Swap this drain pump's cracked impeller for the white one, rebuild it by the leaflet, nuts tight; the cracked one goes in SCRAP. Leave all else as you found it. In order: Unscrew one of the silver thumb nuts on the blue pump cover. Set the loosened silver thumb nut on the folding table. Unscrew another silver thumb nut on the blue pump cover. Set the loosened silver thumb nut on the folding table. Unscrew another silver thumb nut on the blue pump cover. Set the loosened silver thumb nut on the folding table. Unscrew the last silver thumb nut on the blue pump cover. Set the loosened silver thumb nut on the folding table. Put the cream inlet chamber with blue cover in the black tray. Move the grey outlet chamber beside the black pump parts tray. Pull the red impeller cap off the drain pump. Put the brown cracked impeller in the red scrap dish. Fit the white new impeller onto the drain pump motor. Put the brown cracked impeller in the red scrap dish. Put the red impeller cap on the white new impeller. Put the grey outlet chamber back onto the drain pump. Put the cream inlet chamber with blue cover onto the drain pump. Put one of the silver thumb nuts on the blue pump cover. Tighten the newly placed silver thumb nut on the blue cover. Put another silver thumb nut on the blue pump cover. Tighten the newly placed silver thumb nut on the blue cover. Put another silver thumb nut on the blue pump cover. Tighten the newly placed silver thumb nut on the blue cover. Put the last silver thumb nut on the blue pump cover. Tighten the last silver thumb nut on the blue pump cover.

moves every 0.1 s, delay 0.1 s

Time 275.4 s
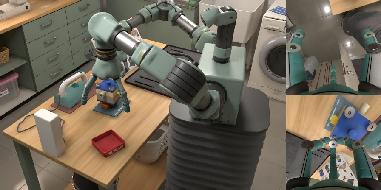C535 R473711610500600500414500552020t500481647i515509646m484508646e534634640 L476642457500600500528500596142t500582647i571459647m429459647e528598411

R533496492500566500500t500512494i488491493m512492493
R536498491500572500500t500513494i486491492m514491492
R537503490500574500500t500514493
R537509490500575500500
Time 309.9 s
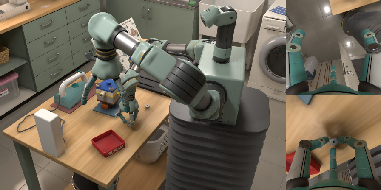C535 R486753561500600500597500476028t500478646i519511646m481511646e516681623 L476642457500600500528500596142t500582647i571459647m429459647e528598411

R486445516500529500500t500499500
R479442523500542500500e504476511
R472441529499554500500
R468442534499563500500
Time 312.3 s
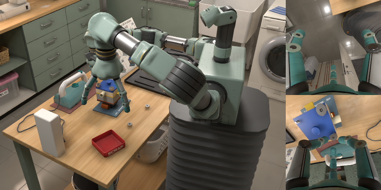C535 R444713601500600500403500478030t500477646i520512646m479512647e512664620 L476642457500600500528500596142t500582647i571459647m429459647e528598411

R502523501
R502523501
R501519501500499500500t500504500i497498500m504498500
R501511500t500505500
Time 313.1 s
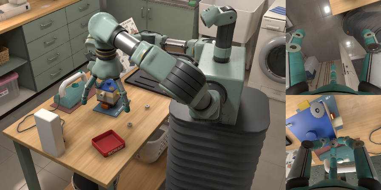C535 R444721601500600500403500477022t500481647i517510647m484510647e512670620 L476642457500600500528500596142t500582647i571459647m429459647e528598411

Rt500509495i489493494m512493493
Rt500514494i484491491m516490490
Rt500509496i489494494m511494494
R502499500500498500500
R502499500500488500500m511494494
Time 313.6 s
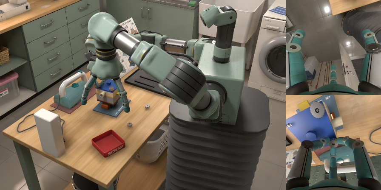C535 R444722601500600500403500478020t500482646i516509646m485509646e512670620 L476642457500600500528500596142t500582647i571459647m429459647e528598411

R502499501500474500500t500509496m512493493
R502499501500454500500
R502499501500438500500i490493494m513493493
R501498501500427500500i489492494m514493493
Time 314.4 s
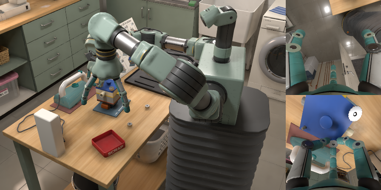C535 R444722601500600500467500406020t500482646i516509646m484509646e512666620 L476642457500600500528500596142t500582647i571459647m429459647e528598411

R502498501500418500500
R502498501500418500500t500511495
R502498501500418500500
R502498501500418500500
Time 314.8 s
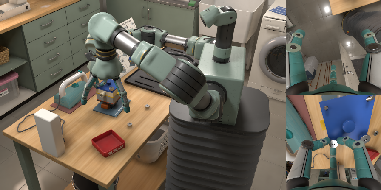C535 R444722601500600500550500414020t500483646i516510646m484509646e512662621 L476642457500600500528500596142t500582647i571459647m429459647e528598411

R502498501500417500500
R502498501500417500500
R502499501500417500500
R502499501500418500500e497496496
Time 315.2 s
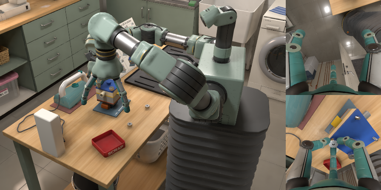C535 R444721601500600500599500483020t500483646i515510646m484509646e513659621 L476642457500600500528500596142t500582647i571459647m429459647e528598411

R501498501500418500500
R501498501500418500500
R501498501500418500500
R502498501500418500500
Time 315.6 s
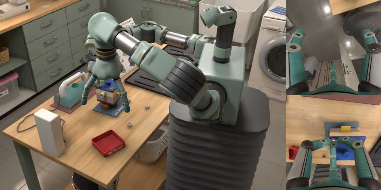C535 R444721601500600500577500564020t500482646i515509645m484509646e512657620 L476642457500600500528500596142t500582647i571459647m429459647e528598411

R501498501500418500500
R501498501500417500500
R501499501500419500500
R501498501500429500500m517492491
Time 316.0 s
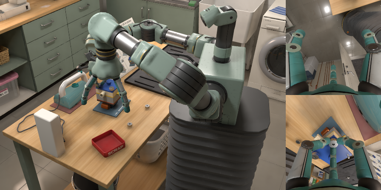C535 R444721601500600500501500600020t500482646i515509645m484509646e512654620 L476642457500600500529500596142t500582647i571459647m429459647e528598411

R501498501500444500500t500509497i490493495m513494494
R501498501500463500500t500503499i496498498m505498498
Rt500499500i500501500m499500500
Rt500498499i502501500m498501500
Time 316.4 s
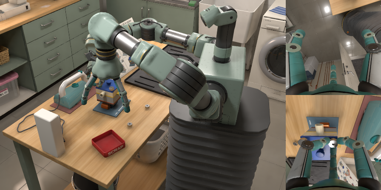C535 R444721601500600500439500579020t500481647i515509646m484509646e512653619 L476642457500600500528500596142t500582647i571459647m429459647e528598411

R502499501500500500500t500498499i503502500m498502500
R502499500500512500500t500498500i503502500m498502500
R503499500500526500500t500498500i502501500
R503499500499546500500t500499500
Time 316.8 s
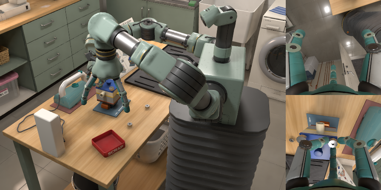C535 R444721601500600500435500576027t500478646i518511646m481510647e512653619 L476642457500600500528500596142t500582647i571459647m429459647e528598411

R502499500500562500500t500499500i501500500m499501500e500511499
R502499501500574500500t500499501i502500501m499501500
R502499501500579500500m499501500
R502499501500581501500t500499500i502501501
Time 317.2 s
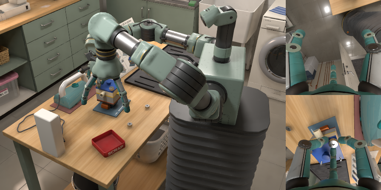C535 R444721601500600500485500599030t500477646i519512646m480511647e512655620 L476642457500600500528500596142t500582647i571459647m429459647e528598411

R502499501500582501500t500499500
R502499500500582501500
R502499500500582500500
R502499500500582500500
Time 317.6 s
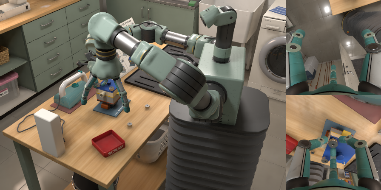C535 R444721601500600500566500576032t500476647i521512647m479512647e513657621 L476642457500600500528500596142t500582647i571459647m429459647e528598411

R502499500500582500500
R502499500500582500500
R502499501500582500500
R502499501500582500500
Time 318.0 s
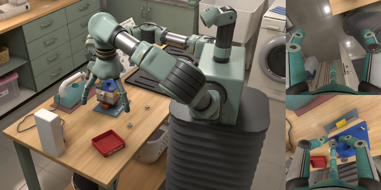C535 R444721601500600500600500499032t500476647i521512647m479512647e513659621 L476642457500600500528500596142t500582647i571459647m429459647e528598411

R502499501500583500500
R501499500500582500500
R501498500500582500500e498513496 Le498499502
R501498500500582500500
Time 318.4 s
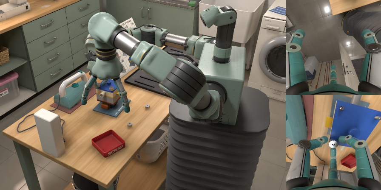C535 R444721601500600500564500423032t500476647i521512647m479512647e513661621 L476642457500600500528500596142t500582647i571459647m429459647e528598411

R502499500500582500500
R502499500500583500500
R502499501500582500500
R502499501500582500500
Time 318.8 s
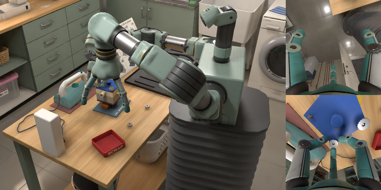C535 R444721601500600500482500402032t500476647i521512647m479512647e512665620 L476642457500600500528500596142t500582647i571459647m429459647e528598411

R502499501500580500500t500505500i496498500m504498500
R502499500500570500500i495497500m505498500
R502499500500556500500t500506500m505498500
R502499500500536500500t500506500i495497500m505497500
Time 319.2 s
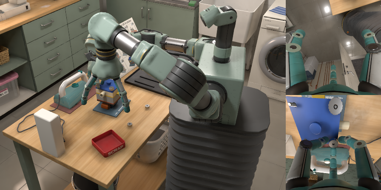C535 R444721601500600500415500448026t500479647i519511647m482511647e512668620 L476642457500600500528500596142t500582647i571459647m429459647e528598411

R502499501500520500500t500500499i495497500m505497500
Rt500504498i495498498m505496498
Rt500509496i489495494m510493494
Rt500514494i483492490m516490490
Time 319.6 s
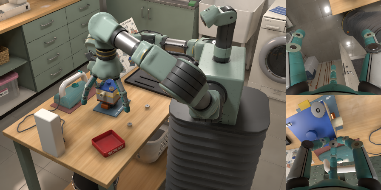C535 R444721601500600500403500477022t500480647i517509648m484510648e512669620 L476642457500600500528500596142t500582647i571459647m429459647e528598411

Rt500514494i483492490m516490490
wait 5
R502497501
hold
hold
R502498501500488501500
R502498501500474501500t500512494i482493490
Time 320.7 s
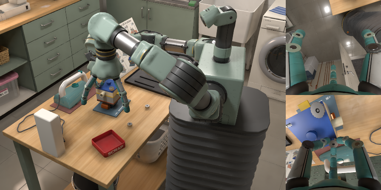C535 R444721601500600500403500477019t500482646i516508646m485509647e512669620 L476642457500600500528500596142t500582647i571459647m429459647e528598411

R502498501500454501500
R501497501500438500500
R501497501500426500500
R501497501500420500500e498490497
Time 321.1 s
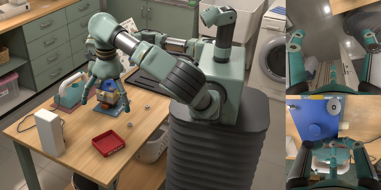C535 R444721601500600500423500436020t500483646i515510646m484509647e513668621 L476642457500600500528500596142t500582647i571459647m429459647e528598411

R501497501500418500500
R501498501500418500500i484491491m518491490
R501497501500418500500
R501497501500418500500
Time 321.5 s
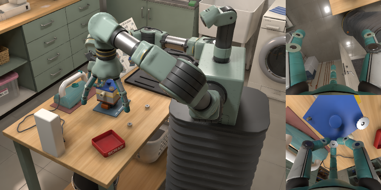C535 R444721601500600500499500400020t500483646i515510646m484509647e512664621 L476642457500600500528500596142t500582647i571459647m429459647e528598411

R502497501500418500500
R502497501500418500500
R502498501500418500500
R502498501500418500500
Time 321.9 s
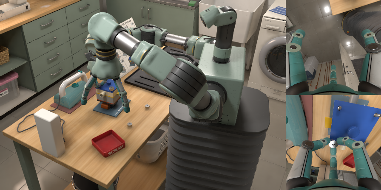C535 R444721601500600500575500434020t500483646i515510646m484510647e512661621 L476642457500600500528500596142t500582647i571459647m429459647e528598411

R502497501500418500500
R502497501499417500500
R502497501499417500500
R502498501499418500500e499497497
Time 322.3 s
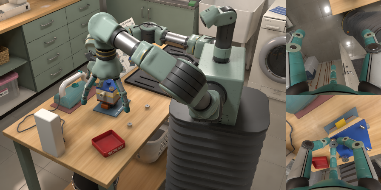C535 R444721601500600500599500515020t500483646i515510646m484509647e512658620 L476642457500600500528500596142t500582647i571459647m429459647e528598411

R502498501500418500500
R502497501500418501500
R502498501500418500500
R502498501500418500500i485491492m519492490
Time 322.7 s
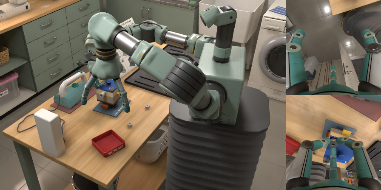C535 R444721601500600500552500585020t500482646i515510646m484509647e512656620 L476642457500600500529500596142t500582647i571459647m429459647e528598411

R502498501500418500500
R502497501500419500500
R502498502500429500500
R502498502500443500500t500509496i488493494m514493492
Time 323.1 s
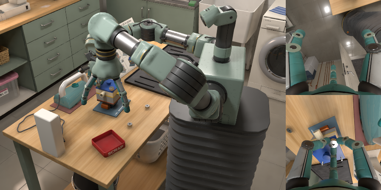C535 R444721601500600500469500595020t500482646i515509646m484510647e512654620 L476642457500600500529500596142t500582647i571459647m429459647e528598411

R502498502500463500500t500503499i496498498m505498498
Rt500499500i500501500m499500500
R502498501t500498500i501501500m498501500
R502498501500500500500t500498500i502502500m497502500
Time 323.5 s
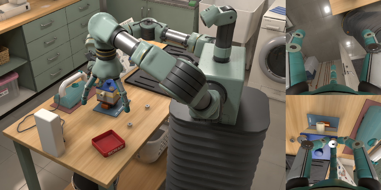C535 R444721601500600500434500575023t500480647i517510647m483510647e512653620 L476642457500600500528500596142t500582647i571459647m429459647e528598411

R502499501500512500500t500497500i503502500m496503500
R502499500500526500500t500498499m497502500
R502499500500546500500
R502499500500562500500i501501500
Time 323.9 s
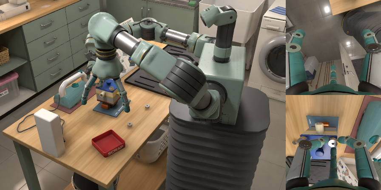C535 R444721602500600500445500584030t500477646i519511647m480512647e512653620 L476642457500600500529500596142t500582647i571459647m429459647e528598411

R502499500500574501500e499510500
R502499500500579501500i501500500
R502499500500581501500t500499501
R502499501500582500500
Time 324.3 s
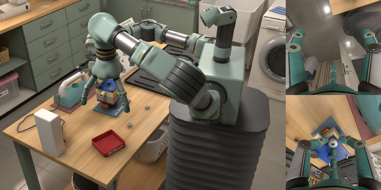C535 R444721601500600500517500599031t500477646i520512647m480512647e512654620 L476642457500600500528500596142t500582647i571459647m429459647e528598411

R502499501500582500500
R502499501500582500500
R502498500500582501500
R502498500500582501500
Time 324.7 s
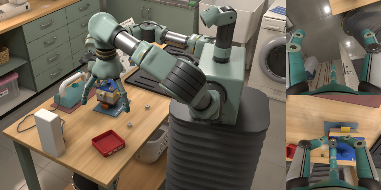C535 R444721602500600500586500551032t500476647i520512647m480512647e512656620 L476642457500600500528500596142t500582647i571459647m429459647e528598411

R502499500500582501500
R502499500500582500500
R502499501500582500500e497513497
R502499501500582500500
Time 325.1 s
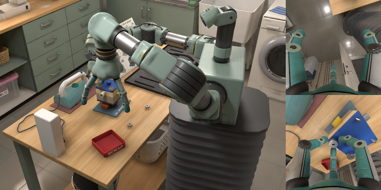C535 R444721602500600500594500467032t500476647i520512647m480512647e513658621 L476642457500600500528500596142t500582647i571459647m429459647e528598411

R502499500500582500500
R502499501500583500500
R502499500500583500500
R502499500500582500500
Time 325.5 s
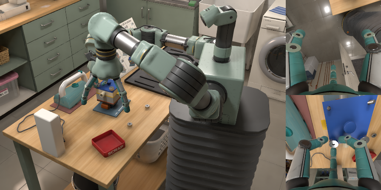C535 R444721602500600500536500407032t500476647i521512647m480512647e513662621 L476642457500600500529500596142t500582647i571459647m429459647e528598411

R502499500500582500500
R502499500500582500500
R502499501500582500500
R501498501500580501500t500505500i496498500m504497500
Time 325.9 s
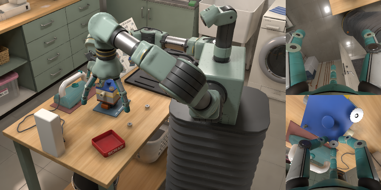C535 R444721601500600500452500412032t500476647i521512647m480512647e512665621 L476642457500600500528500596142t500582647i571459647m429459647e528598411

R501499501500570501500t500506500i495497500m505497500
R502499500500556500500t500506500i495497500m505497500
R502499500500536500500t500506500m505497500
R502499501500520500500t500501499i499500499m503498499
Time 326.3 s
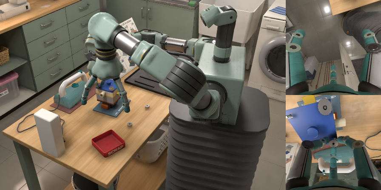C535 R444721601500600500406500466023t500481647i518509648m484510647e512668620 L476642457500600500528500596142t500582647i571459647m429459647e528598411

Rt500506497i491497496m507496496
Rt500509495i486494493m511493493
Rt500510496i485493493m512493494
Ri485494493m511493494
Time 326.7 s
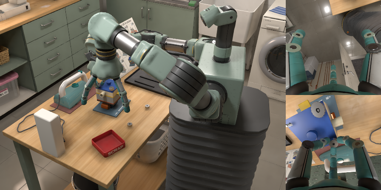C535 R444721601500600500403500477020t500483647i517508647m485509646e512669620 L476642457500600500528500596142t500582647i571459647m429459647e528598411

hold
Rt500509496
R501498501500498500500
R501498501500488500500
R501498500500474500500
R501498501500455500500t500511495i484494492m513493493e499497497
R501498501500438500500t500512494i483492491m515493492
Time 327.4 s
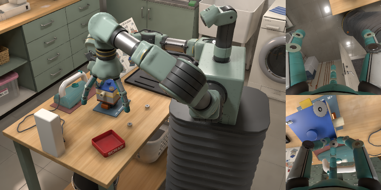C535 R444721601500600500405500468020t500482647i517509647m485508646e512668620 L476642457500600500528500596142t500582647i571459647m429459647e528598411

R502498501500426500500t500513494i482491491m517493491
R502498501500420500500
R502498501500418500500i482491490
R502498500500418500500m517492491
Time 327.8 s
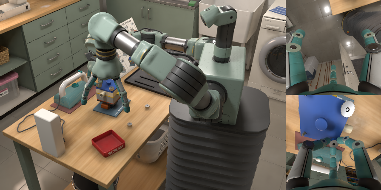C535 R444721601500600500448500415019t500483646i516509647m485508646e512666620 L476642457500600500528500596142t500582647i571459647m429459647e528598411

R502498500500418500500
R502498500499418500500
R502498501499418500500
R502498501500418500500
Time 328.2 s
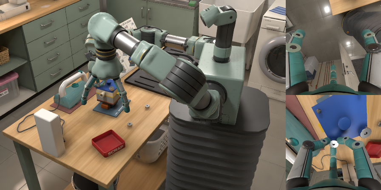C535 R444721601500600500531500405019t500483646i516509647m484508646e512662621 L476642457500600500528500596142t500582647i571459647m429459647e528598411

R502498501500418500500i483490490m518493490
R502498501500418500500
R502498501500418500500
R502498501500418500500
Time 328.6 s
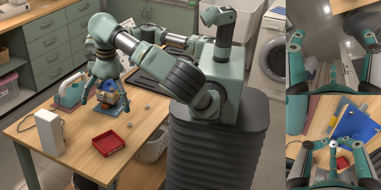C535 R444721601500600500593500462019t500483646i516509646m484508646e512659620 L476642457500600500528500596142t500582647i571459647m429459647e528598411

R502498501500418500500e500497497
R502498502500418500500i483490491m519494491
R502498502500417500500
R502498502500417500500
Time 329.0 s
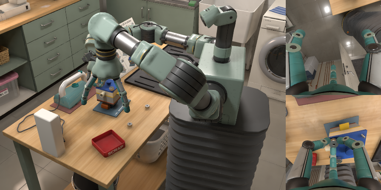C535 R444721601500600500589500546019t500483646i516509646m484509646e512657620 L476642457500600500528500596142t500582647i571459647m429459647e528598411

R502498502500418500500
R502498502500418500500
R502498502500418500500m520494490
R502498503500420500500
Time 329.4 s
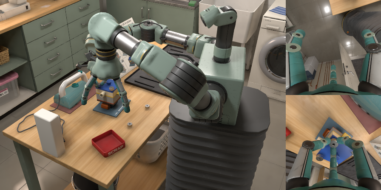C535 R444721601500600500522500598019t500483646i516509647m484509646e512655620 L476642457500600500528500596142t500582647i571459647m429459647e528598411

R501498502500430500500
R501498502500443500500t500509496i487493493m515495493
R501498502500463500500t500503499i495498498m505498498
R501498502500479500500t500499500i500501500m499500500
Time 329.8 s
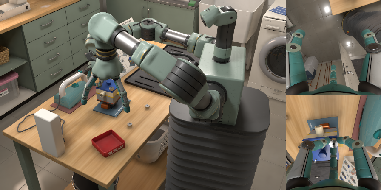C535 R445721601500600500448500585019t500483646i517508647m485509646e512653620 L476642457500600500528500596142t500582647i571459647m429459647e528598411

Rt500498500i501501500m498501500
R501499501500500501500t500498500i502502500m497503500
R501499501500512501500t500497500i503502500m497503500
R502499501500526501500t500496499i503502500m497502500
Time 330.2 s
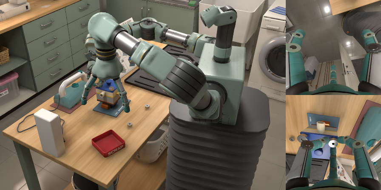C535 R444721601500600500433500575025t500480647i518510647m482510647e512652619 L476642457500600500528500596142t500582647i571459647m429459647e528598411

R502499501499546500500
R502499500499562500500
R502499500500574500500
R502499500500579500500e499511499
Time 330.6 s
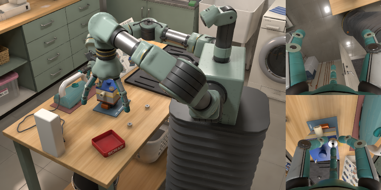C535 R444721602500600500466500594031t500476646i521511647m480512647e512653620 L476642457500600500528500596142t500582647i571459647m429459647e528598411

R502498500500581500500
R502499501500582500500
R502499501500582500500
R502499501500583500500
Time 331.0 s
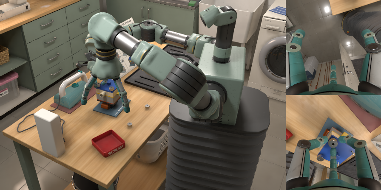C535 R444721601500600500547500588032t500476646i521512647m480512647e512656620 L476642457500600500528500596142t500582647i571459647m429459647e528598411

R502498500500582500500
R502499500500582500500
R502499500500582500500
R502499501500582500500
